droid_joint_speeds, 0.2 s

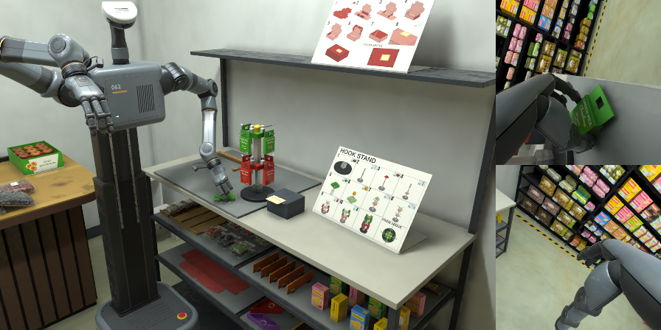R joints 1 122 16 124 100 -56 46, 524 -304 520, 0 0 -100, 100 0 0, 96, tips 17 -13 122, 29 106 123, 6 107 125, -18 107 121. L joints -40 67 -35 112 -64 -27 83, 277 321 31, 26 34 -90, -87 50 -6, 35, tips 17 -11 123, 27 -81 125, 6 -44 75, -13 -40 66. Torso joints 858. Base. Camera 1615 -706 806, -71 61 -35, 66 75 -1

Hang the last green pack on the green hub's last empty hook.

[0.01, -0.02, -0.02, 0.00, -0.02, 0.00, 0.00, 0.00, 0.000, 0.000, 0.000, 0.000, 0.000, 0.000, 0.000, 0.000, 0.000, 0.000, 0.000, 0.000, -0.11, 0.29, 0.05, 0.33, 0.24, -0.16, -0.08, 0.69, 0.001, -0.007, 0.000, -0.001, 0.007, 0.000, 0.000, 0.000, 0.000, 0.000, 0.000, 0.000, 0.003, 0.000, 0.000, 0.00]
